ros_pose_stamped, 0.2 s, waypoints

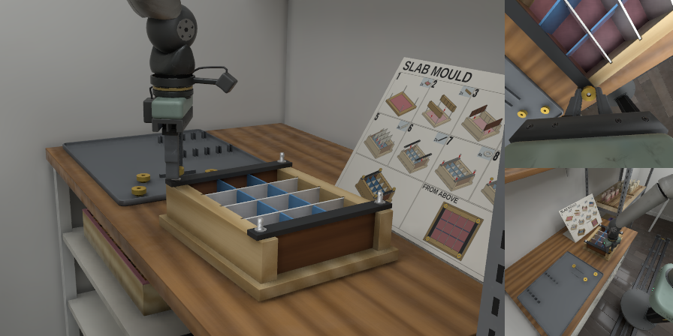R 486 35 107, 0 0 -100, -52 -85 0, 25. Base. Camera 128 -878 400, 46 84 -29, 88 -48 2
pose: {position: {x: 0.4864, y: 0.0352, z: 0.1073}, orientation: {x: -0.963, y: 0.271, z: 0.002, w: 0.000}}
gripper: {position: 0.0252}
base: {forward: 0.0000, left: 0.0000, turn_left: 0.000}

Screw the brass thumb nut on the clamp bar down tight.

pose: {position: {x: 0.4891, y: 0.0338, z: 0.1083}, orientation: {x: -0.873, y: 0.488, z: -0.003, w: 0.001}}
gripper: {position: 0.0002}
